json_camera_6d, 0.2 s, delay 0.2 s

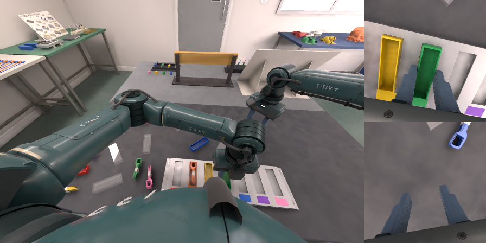R 300 9 542, 0 70 71, -59 -57 56, 44. L 145 177 435, 0 69 73, 100 7 -7, 25. Base. Head 13 46. Camera 466, 0 -70 -72
{"right": {"position": [0.300, 0.009, 0.542], "rotation": [-0.805, 0.422, -0.418, -0.594, -0.575, 0.563], "gripper": 0.044}, "left": {"position": [0.145, 0.177, 0.435], "rotation": [0.093, -0.724, 0.683, 0.996, 0.066, -0.067], "gripper": 0.025}, "base": [0.000, 0.000, 0.000], "head": [0.226, 0.801]}

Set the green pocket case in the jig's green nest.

{"right": {"position": [0.300, 0.009, 0.542], "rotation": [-0.805, 0.422, -0.418, -0.594, -0.575, 0.563], "gripper": 0.044}, "left": {"position": [0.145, 0.180, 0.438], "rotation": [0.086, -0.719, 0.690, 0.996, 0.059, -0.062], "gripper": 0.040}, "base": [0.000, 0.000, 0.000], "head": [0.227, 0.801]}
